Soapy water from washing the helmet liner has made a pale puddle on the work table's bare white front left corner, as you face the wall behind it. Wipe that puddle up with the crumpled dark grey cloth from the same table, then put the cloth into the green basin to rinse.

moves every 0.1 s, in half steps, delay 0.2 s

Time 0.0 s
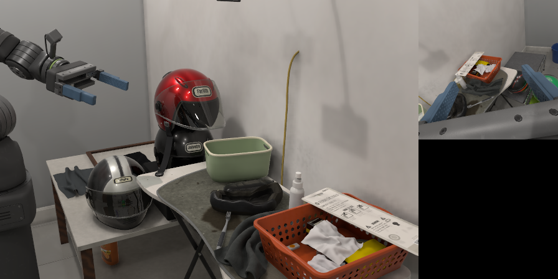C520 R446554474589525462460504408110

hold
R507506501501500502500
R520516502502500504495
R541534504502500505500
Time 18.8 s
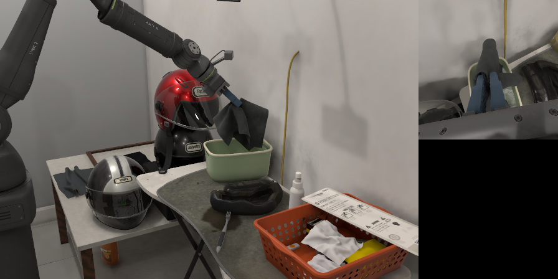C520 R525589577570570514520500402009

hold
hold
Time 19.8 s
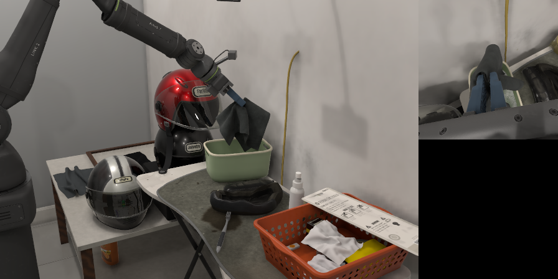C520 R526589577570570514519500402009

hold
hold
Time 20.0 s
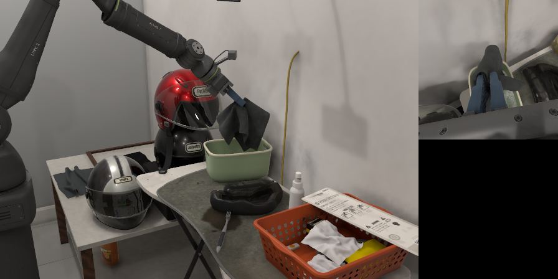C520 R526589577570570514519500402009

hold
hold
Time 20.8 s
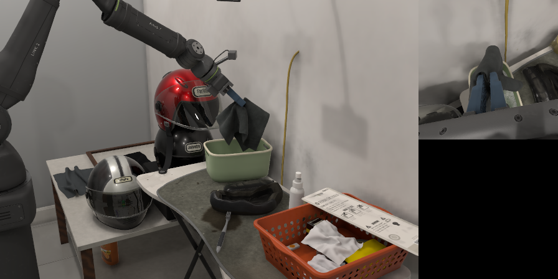C520 R526589577570570514519500402009

hold
hold
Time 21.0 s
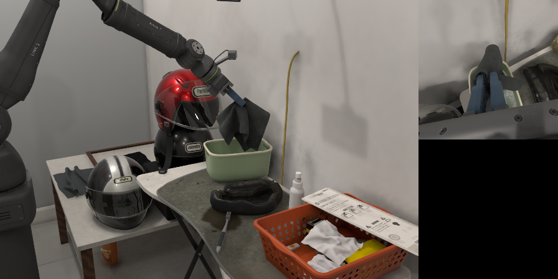C520 R526589577570570514519500402009

hold
hold
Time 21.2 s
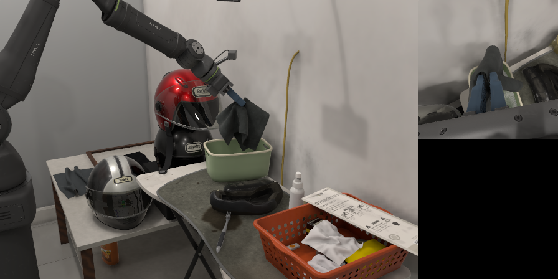C520 R526589577570570514519500402009

hold
hold
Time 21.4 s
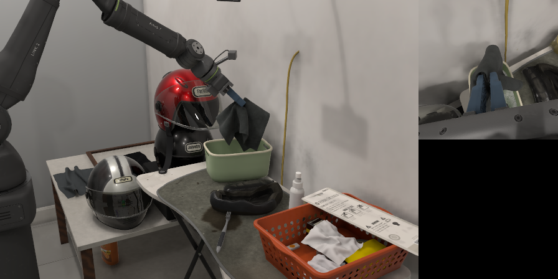C520 R526589577570570514519500402009

hold
hold
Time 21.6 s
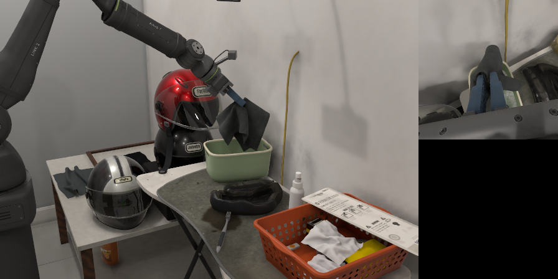C520 R526589577570570514519500402009

hold
hold
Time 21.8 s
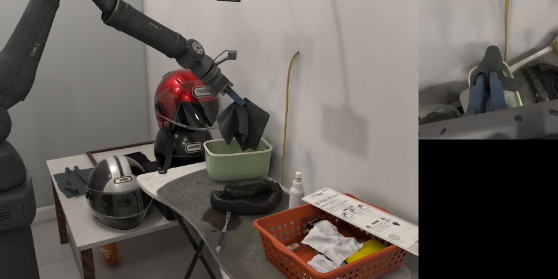C520 R526589577570570514519500402009

hold
hold
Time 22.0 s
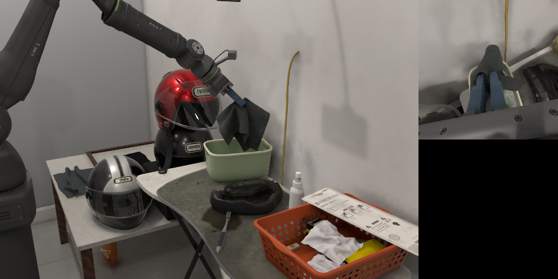C520 R526589577570570514519500402009

hold
hold
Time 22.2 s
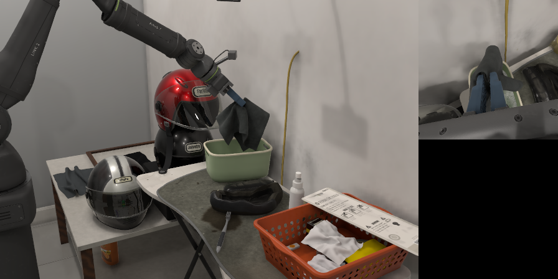C520 R526589577570570514519500402009

hold
hold
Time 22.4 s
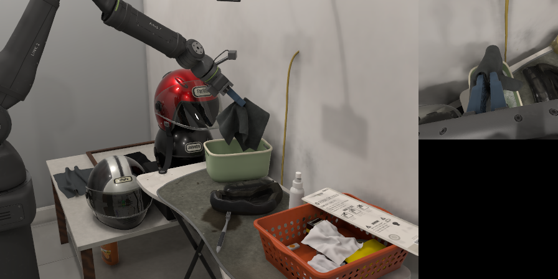C520 R526589577570570514519500402009

hold
hold
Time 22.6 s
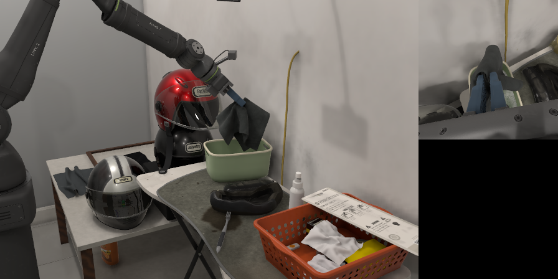C520 R526589577570570514519500402009

hold
hold
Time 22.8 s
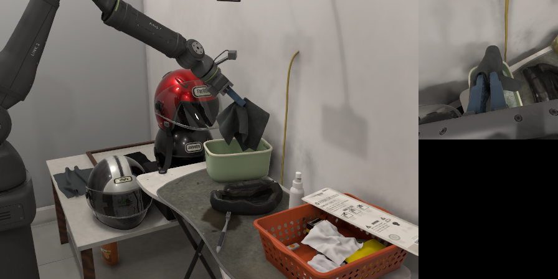C520 R526589577570570514519500402009

hold
hold
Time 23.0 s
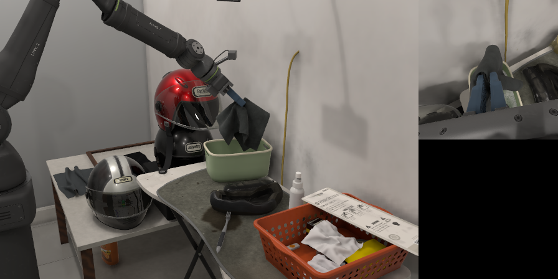C520 R526589577570570514519500402009

hold
hold
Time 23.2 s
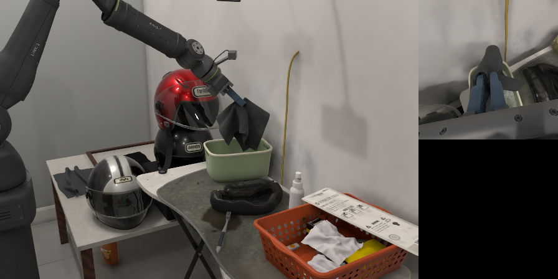C520 R526589577570570514519500402009

R495508513501500502500
R488518527500500504500
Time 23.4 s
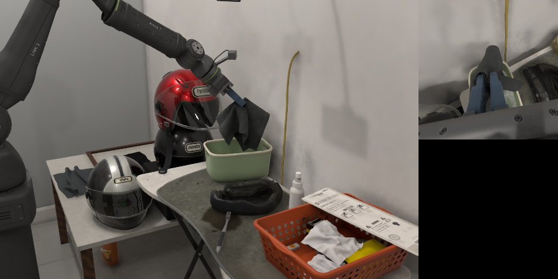C520 R526589577570570514519500402009

R486534532498502505500
R486550528499502507500
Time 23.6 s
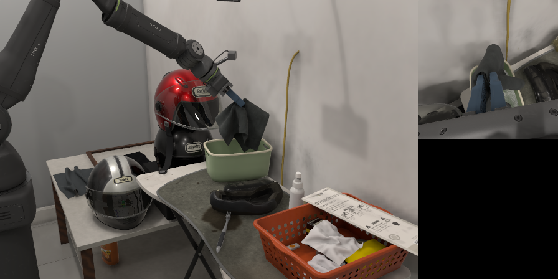C520 R525591580569571514519500402009

R491568515499500507500
R497578497499500507500
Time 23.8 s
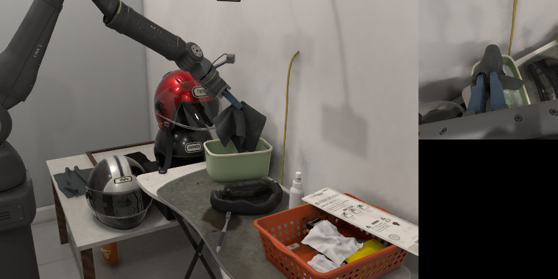C520 R524596583567573513518500402009

R503582486500500509500
R505582481500500509500
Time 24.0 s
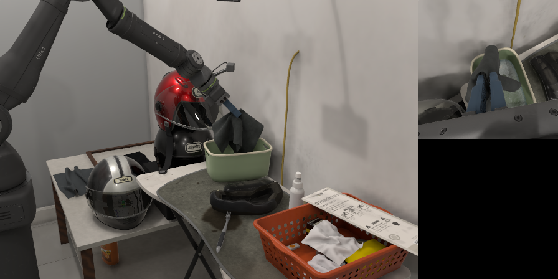C520 R523604583566574512519500402009

R505574481499500507500
R504566485498500505500
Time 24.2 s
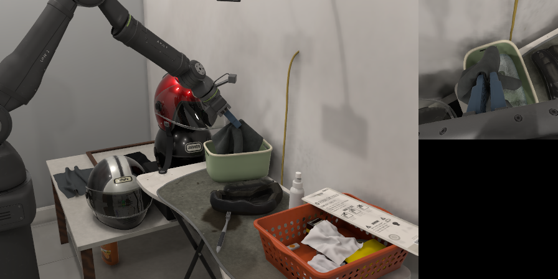C520 R524613581563577512519500402009

R502556490500502504500
R502550495
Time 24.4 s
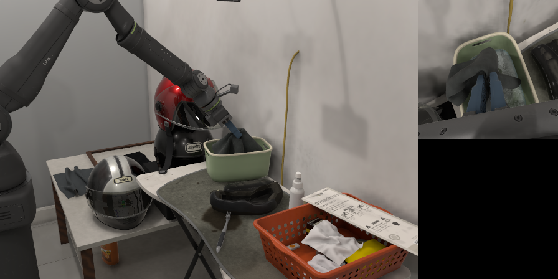C520 R524620579561578512519500402009

R501542497500500500500
R500534500
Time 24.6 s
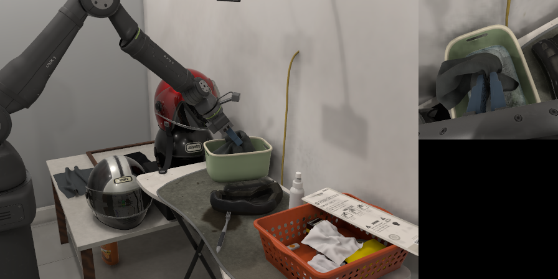C520 R524626579561579512518501402009

R500520500
R500506500
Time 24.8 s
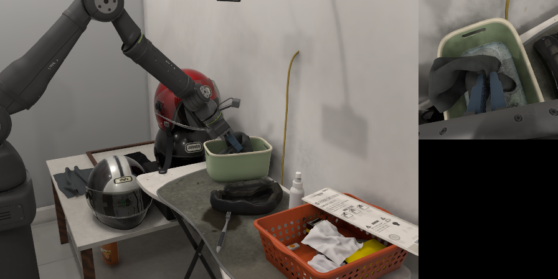C520 R524630579561579512519500402009

hold
hold
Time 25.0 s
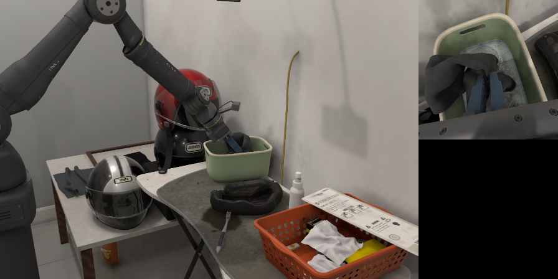C520 R525630579561578512519500402009

hold
hold
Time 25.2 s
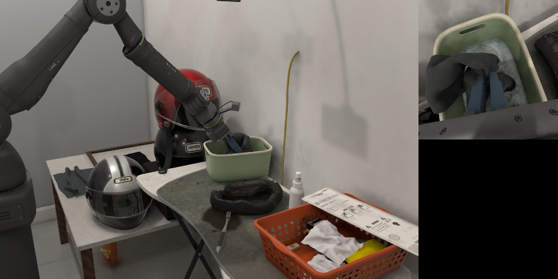C520 R524630579561578512519500402009

hold
R502484495500502500500
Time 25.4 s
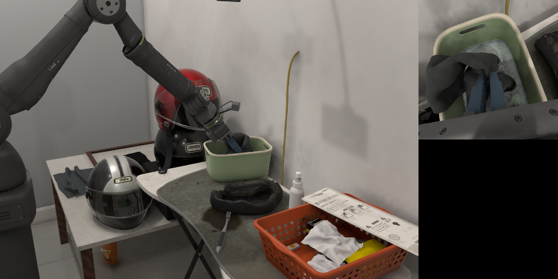C520 R524630579561579512519500402009

R503466488500504500500
R506446480501506497500
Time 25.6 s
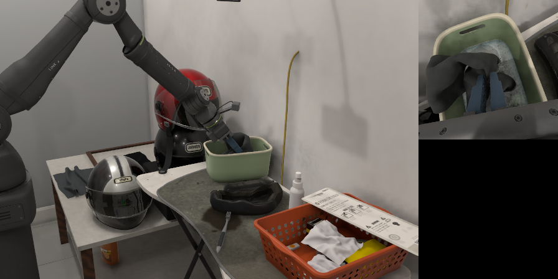C520 R525629578561578511518500402009

R508434474500508496500
R509428470500510496500
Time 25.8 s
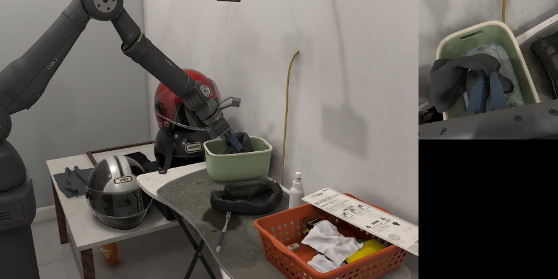C520 R525624576562578510516500401009

R509432470499510498500
R510432467499510498500
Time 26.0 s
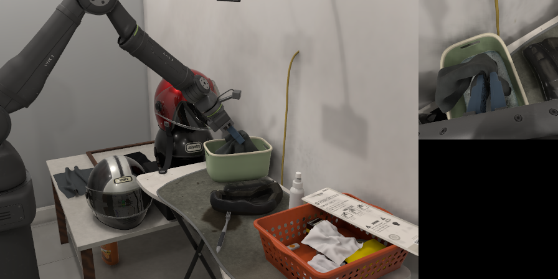C520 R526616573563577508513500401009

R509436470501508497500
R506446473501508497500
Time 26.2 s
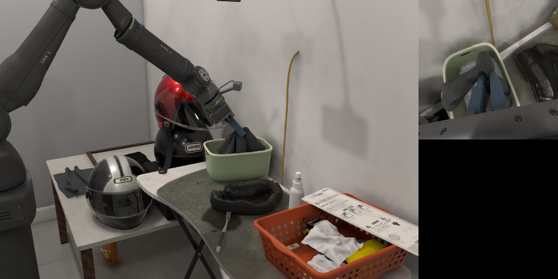C520 R527609570564577506510500400009

R505460481499506498500
R504478489
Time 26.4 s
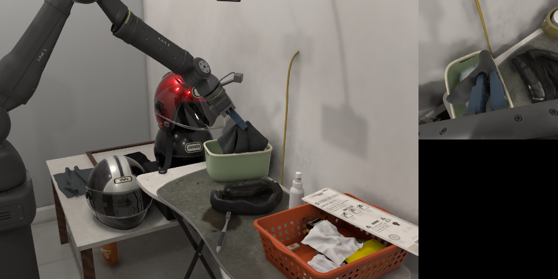C520 R528603567565576505507500400009

hold
hold
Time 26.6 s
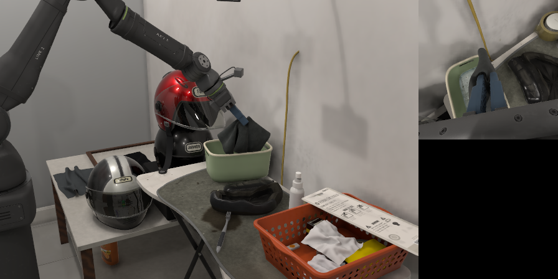C520 R528600566565576504506500400009

hold
hold
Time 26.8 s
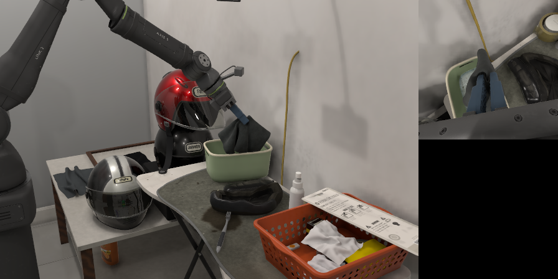C520 R528600565565576504506500400009

hold
hold
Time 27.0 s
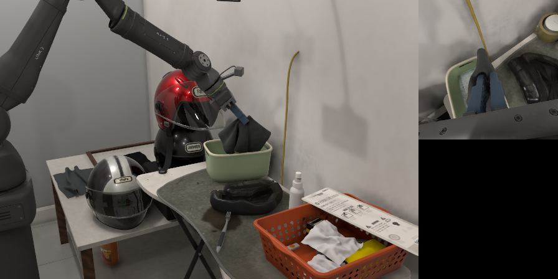C520 R528600565565576504506500400009

hold
hold
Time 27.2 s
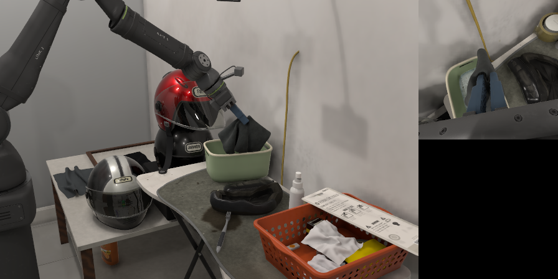C520 R528600566565576504506500400009

hold
hold
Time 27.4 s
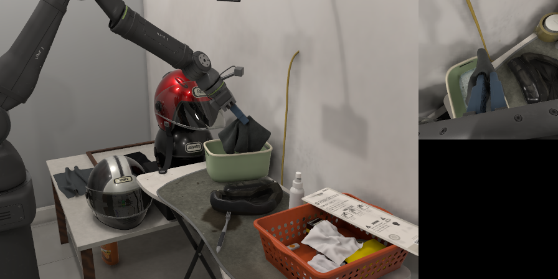C520 R528600566565576504506500400009

hold
hold
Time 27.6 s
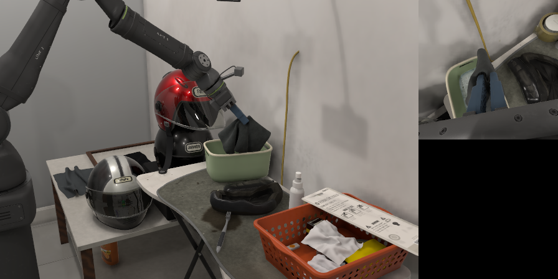C520 R528600566565576504506500400009

hold
hold
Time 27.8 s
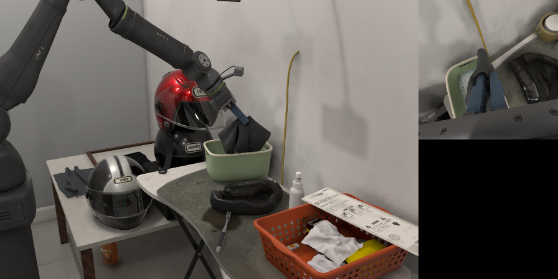C520 R528600566565576504506500400009

hold
hold
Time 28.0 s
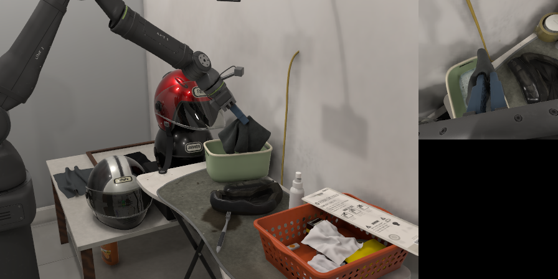C520 R528600566565576504506500400009

hold
R495506513500500500500
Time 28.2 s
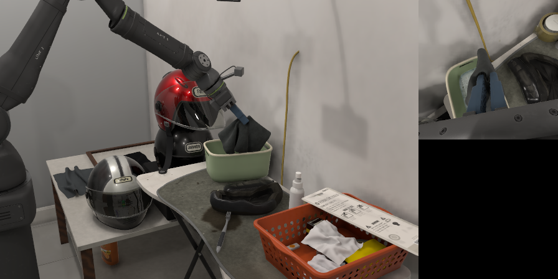C520 R528600566565576504506500400009

R490516526501498502500
R486528539501494502500
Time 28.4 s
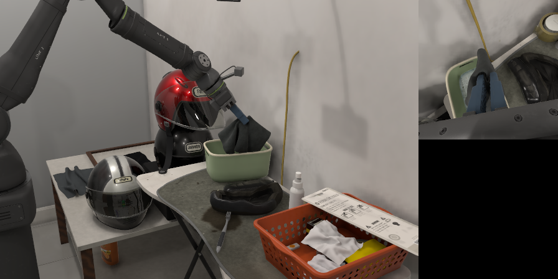C520 R528601566565576504506500400009

R485540546499492503500
R487554541500490504500
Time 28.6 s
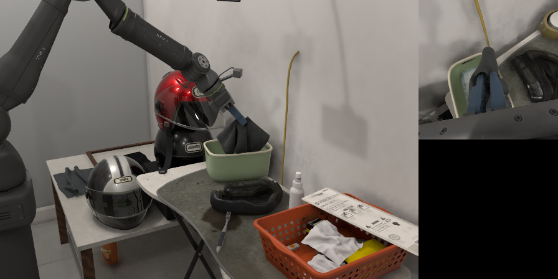C520 R526604571564576506509500400009

R490566533500490504500
R495572518502490504500
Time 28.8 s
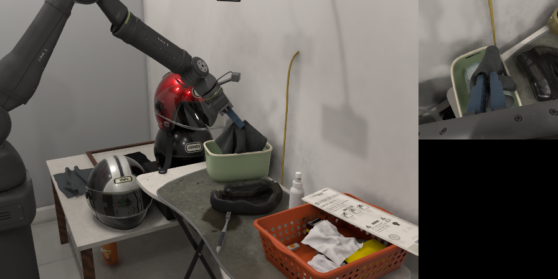C520 R525609575563577508512500401009

R499572512501490502500
R500558504501494502500
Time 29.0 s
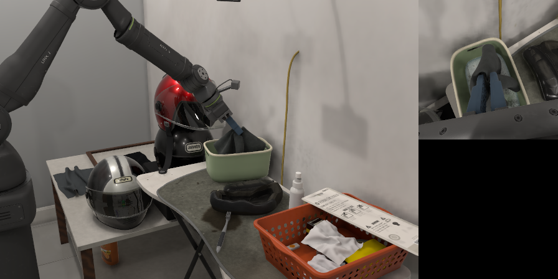C520 R524617578562578510516500401009

R499548503
R500540500
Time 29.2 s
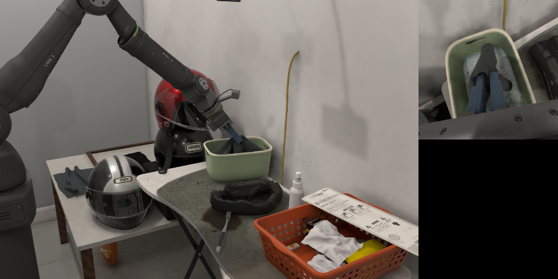C520 R524624578561578512518500402009

R500532500
R500520500
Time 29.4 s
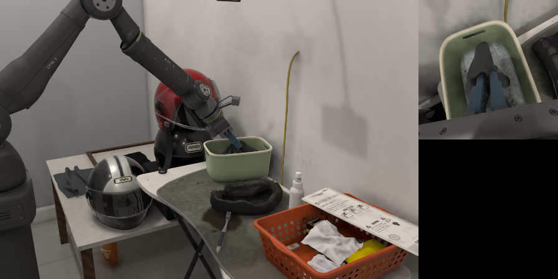C520 R524628578561579512518501402009

hold
hold
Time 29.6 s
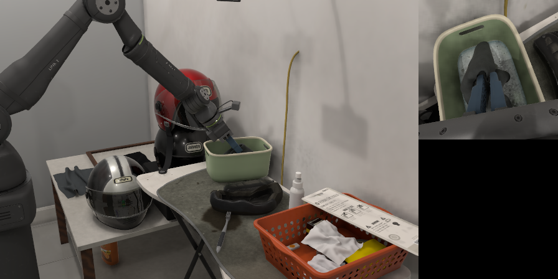C520 R524630578561579512518501402009

hold
R498500501500498500540
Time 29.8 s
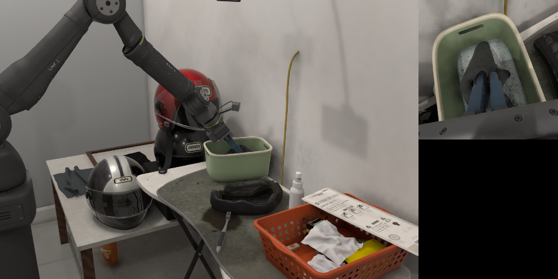C520 R524630578561579512518501402009

R498500501500498500540
R500500500500500500540
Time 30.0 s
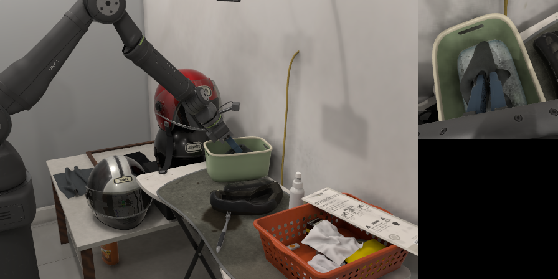C520 R524630578561579512519501402009

R500500500500500500540
R500500500500500500540
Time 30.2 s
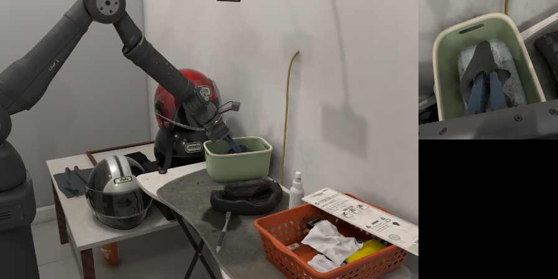C520 R524630578561579512519501402017

R500500500500500500521
hold
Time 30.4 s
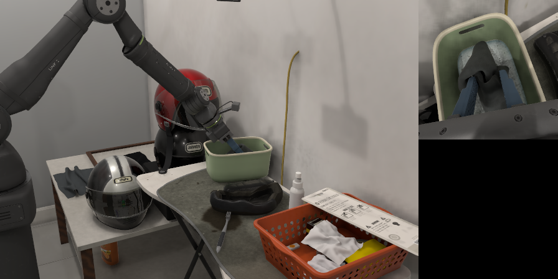C520 R524630578561579512519501402058

hold
hold
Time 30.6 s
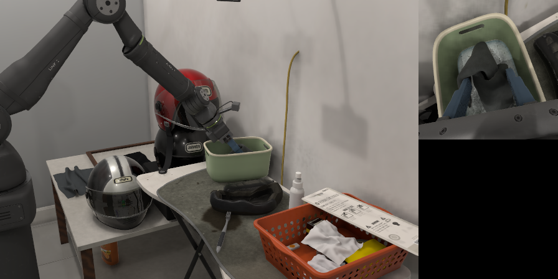C520 R524630578561578512519500402060

hold
hold
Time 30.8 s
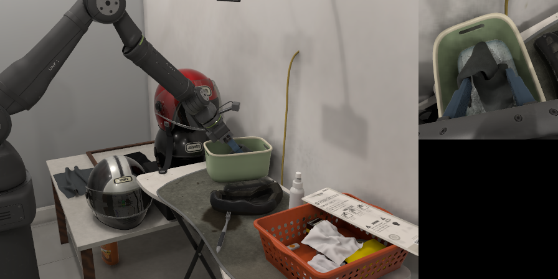C520 R524630578561578512519500402060

hold
hold
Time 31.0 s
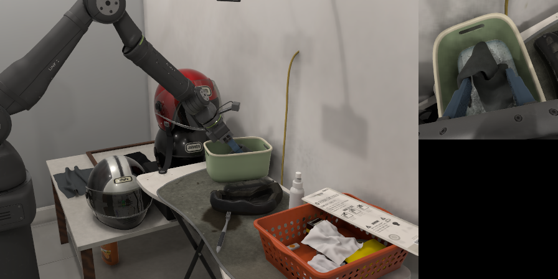C520 R524630578561579512519500402060

hold
hold
